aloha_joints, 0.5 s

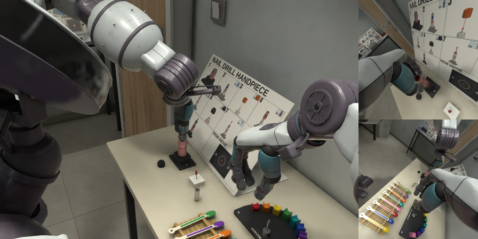R joints 139 55 -86 126 116 -62 -21, 543 -64 197, 1 -1 -100, 0 100 -1, 17, tips 21 39 153, 34 77 155, 9 77 154. L joints -3 132 39 133 80 -86 133, 607 285 118, -1 -2 -100, -52 -86 2, 32, tips 21 -32 153, 34 -84 155, 9 -84 155. Torso joints 280. Camera 155 -376 628, 48 72 -51, 84 -55 1
[-0.059, 2.304, 0.685, 2.318, 1.394, -1.506, 2.314, 0.27, 0.021, -0.032, 0.153, 0.034, -0.084, 0.155, 0.009, -0.084, 0.155, 2.425, 0.960, -1.506, 2.196, 2.028, -1.089, -0.361, 0.14, 0.021, 0.039, 0.153, 0.034, 0.077, 0.155, 0.009, 0.077, 0.154, 0.280]

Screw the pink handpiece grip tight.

[-0.149, 2.503, 0.689, 2.044, 1.937, -1.688, 2.998, 0.16, 0.022, -0.038, 0.153, 0.034, -0.076, 0.155, 0.009, -0.077, 0.155, 2.424, 0.963, -1.505, 2.198, 2.028, -1.087, -0.362, 0.15, 0.021, 0.039, 0.153, 0.034, 0.078, 0.155, 0.009, 0.078, 0.154, 0.280]
